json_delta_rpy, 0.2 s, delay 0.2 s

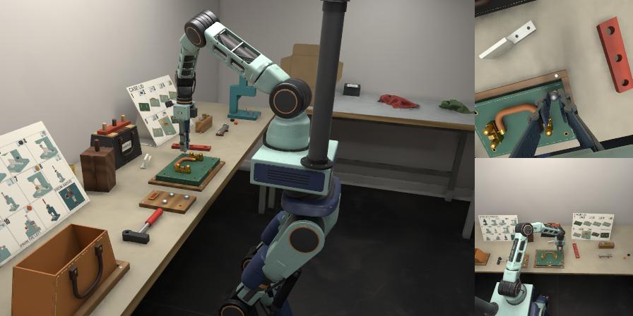R 509 -283 75, 0 0 -100, 4 -100 0, 18. Base. Camera -177 1207 638, 27 -90 -35, -95 -30 4

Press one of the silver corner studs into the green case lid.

{"arm": {"position": {"x": -0.7, "y": -0.4, "z": -4.2}, "grip": 0.00}}
